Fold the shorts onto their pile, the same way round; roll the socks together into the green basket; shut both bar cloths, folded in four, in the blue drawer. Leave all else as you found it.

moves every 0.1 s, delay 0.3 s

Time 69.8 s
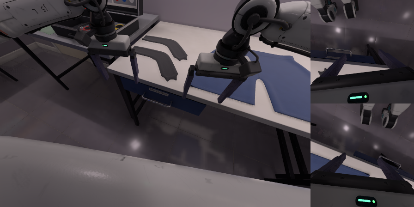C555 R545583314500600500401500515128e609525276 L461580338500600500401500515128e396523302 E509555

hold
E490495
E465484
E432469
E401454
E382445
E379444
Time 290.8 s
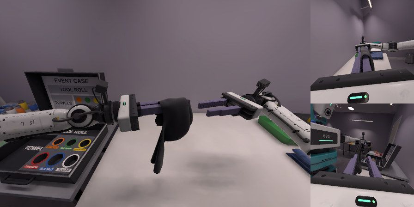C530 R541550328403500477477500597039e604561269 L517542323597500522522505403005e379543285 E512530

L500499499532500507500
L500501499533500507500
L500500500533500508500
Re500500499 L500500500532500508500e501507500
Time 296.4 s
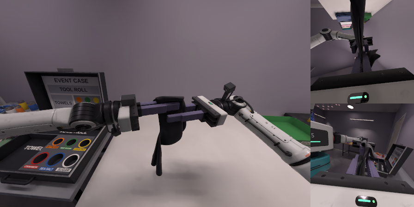C530 R507550320403500477477500597029e601569268 L517542323597500523477502597005e379542285 E512530

R500500500500500500471
hold
hold
hold
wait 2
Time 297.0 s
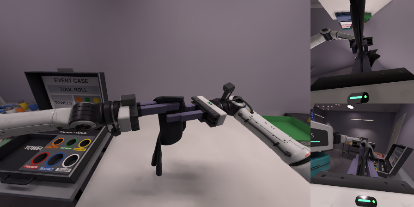C530 R507550320403500477477500597014e601569268 L517542323597500523477502597005e379542285 E512530

hold
hold
hold
hold
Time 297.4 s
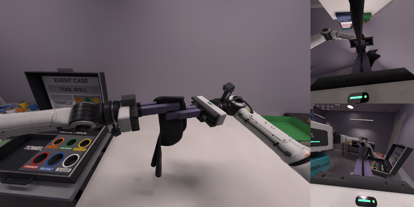C530 R507550320403500477477500597004e601569268 L517542322597500522478502597005e379542285 E512530

hold
hold
L499500501500500500535
hold
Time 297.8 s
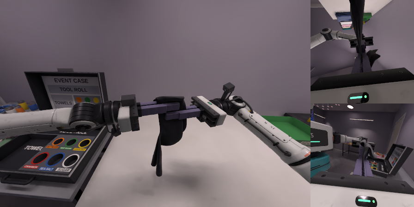C530 R507550320403500477477500597004e601569268 L517542322597500522478502597005e379542285 E512530

hold
hold
hold
hold
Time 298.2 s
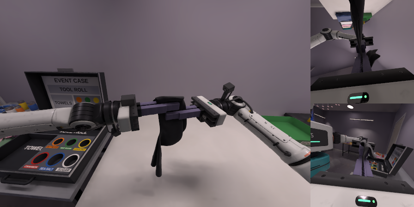C530 R507550320403500477477500597004e601569268 L517542322598500522478503597007e379541285 E512530

hold
hold
R500501500495500499500
R500502500490500498500
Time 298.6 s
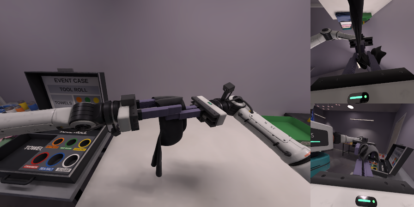C530 R507550320403500477477500597004e601569268 L517542323597500522478502597040e379541285 E512530

R500502500489500497500
R500502499489500497500
R500502499489500497500
R501502499489500498500
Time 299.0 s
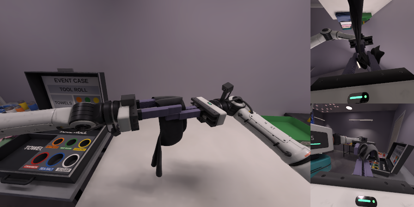C530 R507551320403500477477510597004e602569268 L517542323597500522478502597040e379541285 E512530

R501502499488500498500
R500503499488500497500
R500503500488500497500
R500503499488500497500
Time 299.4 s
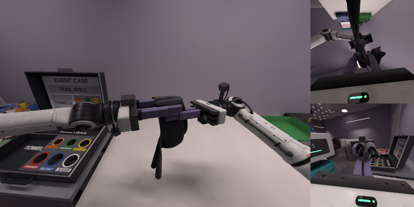C530 R507552319403500477478526594004e603568268 L517542323597500522478502597040e379541285 E512530

R500503499487500497500
R500503499487500497500
R500503499487500497500
R501503499487500497500
